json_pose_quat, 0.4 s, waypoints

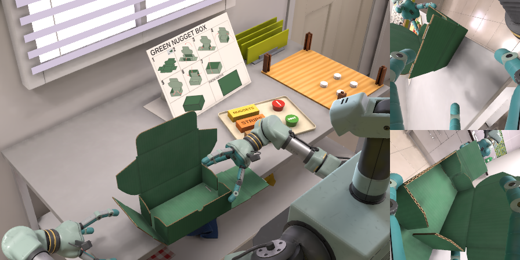R 518 -60 100, 8 95 -30, 88 8 48, 142, tips 0 -88 143, 69 40 147, -86 51 135. L 546 303 95, -8 -87 -48, -84 32 -44, 128, tips 0 72 147, 62 -36 147, -63 -36 147. Base. Camera -269 710 1164, 58 -52 -63, -66 -75 0
{"right": {"position": [0.518, -0.060, 0.100], "rotation": [0.276, -0.431, -0.681, -0.525], "gripper": 0.142, "thumb": [0.000, -0.088, 0.143], "index": [0.069, 0.040, 0.147], "middle": [-0.086, 0.051, 0.135]}, "left": {"position": [0.546, 0.303, 0.095], "rotation": [0.274, 0.395, -0.764, 0.431], "gripper": 0.128, "thumb": [0.000, 0.072, 0.147], "index": [0.062, -0.036, 0.147], "middle": [-0.063, -0.036, 0.147]}, "base": [0.000, 0.000, 0.000]}

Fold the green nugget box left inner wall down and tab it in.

{"right": {"position": [0.517, -0.060, 0.099], "rotation": [0.276, -0.430, -0.680, -0.525], "thumb": [0.000, -0.085, 0.145], "index": [0.068, 0.039, 0.147], "middle": [-0.081, 0.047, 0.139]}, "left": {"position": [0.547, 0.306, 0.061], "rotation": [0.290, 0.387, -0.747, 0.456], "gripper": 0.118, "thumb": [0.000, 0.066, 0.148], "index": [0.055, -0.032, 0.147], "middle": [-0.055, -0.032, 0.148]}}
